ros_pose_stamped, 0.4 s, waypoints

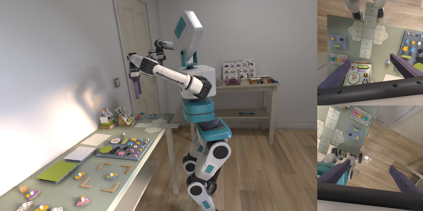R 260 -355 1179, 0 0 -100, 0 -100 0, 128. L 439 -24 1100, 0 0 -100, 0 100 0, 128. Base. Camera 240 1201 1377, 5 -96 -29, -99 -2 -12
right_pose: {position: {x: 0.2601, y: -0.3548, z: 1.1791}, orientation: {x: 1.000, y: 0.000, z: 0.000, w: 0.000}}
right_gripper: {position: 0.1280}
left_pose: {position: {x: 0.4392, y: -0.0237, z: 1.0999}, orientation: {x: 0.000, y: -1.000, z: 0.001, w: 0.000}}
left_gripper: {position: 0.1280}
base: {forward: 0.0000, left: 0.0000, turn_left: 0.000}

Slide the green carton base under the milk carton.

right_pose: {position: {x: 0.2600, y: -0.3558, z: 1.1790}, orientation: {x: 1.000, y: 0.000, z: 0.000, w: 0.000}}
left_pose: {position: {x: 0.4395, y: -0.0238, z: 1.0997}, orientation: {x: 0.000, y: -1.000, z: 0.000, w: 0.000}}
base: {forward: 0.0017, left: 0.0000, turn_left: 0.025}
